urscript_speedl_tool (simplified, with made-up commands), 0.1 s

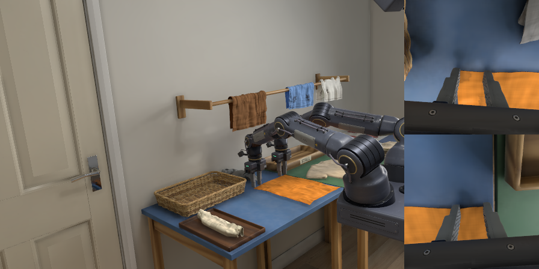R 375 608 1781, 0 100 0, 77 0 64, 32. L 216 609 1651, 0 100 0, 77 0 64, 32. Base. Camera 631, -2 20 98, 100 9 0

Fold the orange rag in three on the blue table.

right: speedl(in_tool([0.006, 0.000, 0.024, 0.00, 0.00, 0.00]), a=5)
right: rq_move(181)
left: speedl(in_tool([0.002, 0.001, 0.024, 0.00, 0.00, 0.00]), a=5)
left: rq_move(180)
set_base([0.000, 0.000, 0.00])
